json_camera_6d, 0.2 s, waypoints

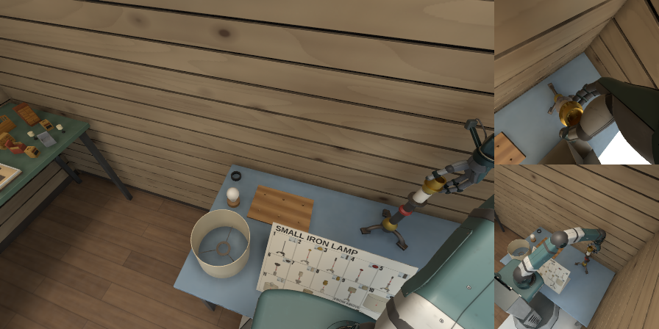R 591 57 724, -60 44 67, 79 48 39, 58, tips 15 10 124, 24 84 125, 7 84 126. Base. Camera 1693, 0 -63 -78
{"arm": {"position": [0.591, 0.057, 0.724], "rotation": [0.149, -0.763, 0.629, 0.786, 0.477, 0.392], "gripper": 0.058, "thumb": [0.015, 0.010, 0.124], "index": [0.024, 0.084, 0.125], "middle": [0.007, 0.084, 0.126]}, "base": [0.000, 0.000, 0.000]}

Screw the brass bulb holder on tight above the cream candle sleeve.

{"arm": {"position": [0.590, 0.055, 0.725], "rotation": [-0.682, -0.566, 0.464, 0.584, -0.038, 0.811], "gripper": 0.058, "thumb": [0.015, 0.010, 0.124], "index": [0.024, 0.084, 0.125], "middle": [0.007, 0.084, 0.126]}, "base": [0.000, 0.000, -0.001]}
